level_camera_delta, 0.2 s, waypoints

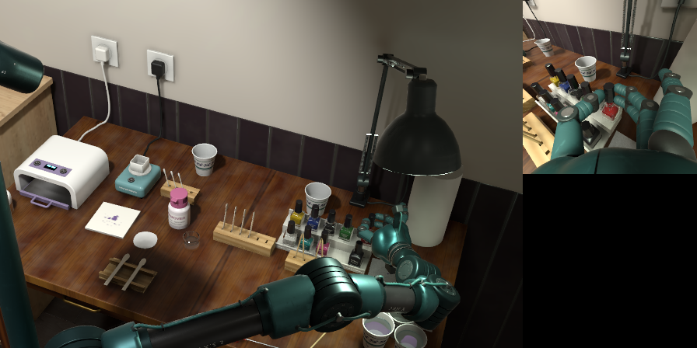R 351 1185 1298, -24 25 94, 97 2 24, 12, tips 0 -17 144, 35 78 145, 12 14 147, -12 14 146, -35 86 142. Camera 1299, 4 63 78, 100 -6 0

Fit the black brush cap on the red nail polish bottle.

R500504500500500500488t500509497i500499499m500492497r500493497l500502498
